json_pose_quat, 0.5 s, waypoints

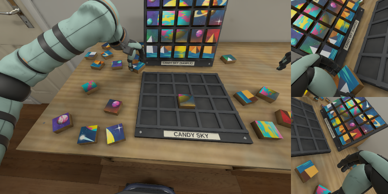R 517 -393 130, -1 0 -100, 86 51 0, 62, tips 13 2 105, 18 76 106, 3 76 105. L 622 75 72, 1 0 -100, -86 52 0, 45, tips 13 -10 105, 17 -67 105, 3 -68 105. Base. Head 4 32. Camera 258 6 332, 61 6 -79, 7 -100 -3
{"right": {"position": [0.517, -0.393, 0.130], "rotation": [0.003, -0.496, -0.868, 0.000], "gripper": 0.062, "thumb": [0.013, 0.002, 0.105], "index": [0.018, 0.076, 0.106], "middle": [0.003, 0.076, 0.105]}, "left": {"position": [0.622, 0.075, 0.072], "rotation": [0.004, -0.492, 0.871, 0.001], "gripper": 0.045, "thumb": [0.013, -0.010, 0.105], "index": [0.017, -0.067, 0.105], "middle": [0.003, -0.068, 0.105]}, "base": [0.000, 0.000, 0.000], "head": [0.076, 0.566]}

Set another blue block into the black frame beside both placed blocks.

{"right": {"position": [0.537, -0.415, 0.077], "rotation": [0.001, -0.403, -0.915, 0.000], "gripper": 0.061, "thumb": [0.013, 0.002, 0.104], "index": [0.018, 0.077, 0.105]}, "left": {"position": [0.489, -0.006, 0.075], "rotation": [0.000, -0.178, 0.984, 0.001], "gripper": 0.030, "thumb": [0.014, -0.027, 0.102], "index": [0.017, -0.056, 0.104], "middle": [0.004, -0.062, 0.104]}, "head": [0.074, 0.564]}
